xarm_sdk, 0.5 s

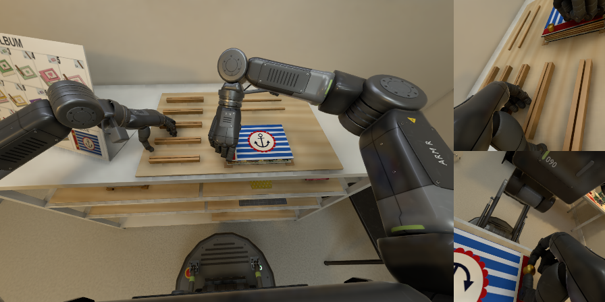R 396 -30 894, 0 0 -100, -97 25 0, 4, tips 17 33 106, 19 60 108, 7 44 71, -10 40 63, -21 39 57. L 460 187 883, 1 0 -100, -70 71 -1, 69, tips 15 -5 124, 21 -89 125, 5 -89 125, -13 -89 122, -27 -92 108. Base. Head -3 47. Camera 141 -3 1270, 57 -4 -82, -5 -100 1
right.set_servo_cartesian([395.8, -30.5, 893.5, 180.0, 0.1, -104.6])
right.set_gripper_position(38)
right.move_thumb(17.4, 32.6, 105.9)
right.move_index(19.2, 60.1, 107.8)
right.move_middle(6.6, 43.8, 71.1)
right.move_ring(-9.5, 40.3, 62.8)
right.move_little(-20.8, 38.9, 56.8)
left.set_servo_cartesian([460.3, 187.1, 882.8, -179.6, 0.1, -135.5])
left.set_gripper_position(611)
left.move_thumb(15.4, -4.9, 124.1)
left.move_index(20.6, -88.8, 125.4)
left.move_middle(4.8, -88.9, 124.7)
left.move_ring(-12.6, -89.5, 121.9)
left.move_little(-27.4, -91.6, 108.4)
base.move(0.0, 0.0, 0.0)
head.move(-3.1, 47.0)

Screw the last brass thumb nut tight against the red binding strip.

right.set_servo_cartesian([399.3, -31.8, 893.8, 180.2, -0.1, -149.6])
right.set_gripper_position(0)
right.move_thumb(18.6, 45.4, 99.7)
right.move_index(20.6, 45.8, 100.3)
right.move_middle(6.7, 43.8, 65.6)
right.move_ring(-9.9, 40.8, 57.5)
right.move_little(-20.8, 40.1, 52.7)
left.set_servo_cartesian([459.6, 187.7, 877.7, -179.9, 0.0, -135.4])
left.set_gripper_position(609)
left.move_thumb(15.8, -5.7, 124.2)
left.move_index(20.6, -87.8, 125.4)
left.move_middle(4.7, -88.9, 125.0)
left.move_ring(-12.6, -88.9, 121.8)
left.move_little(-27.5, -91.9, 108.5)
base.move(0.1, 0.0, 0.0)
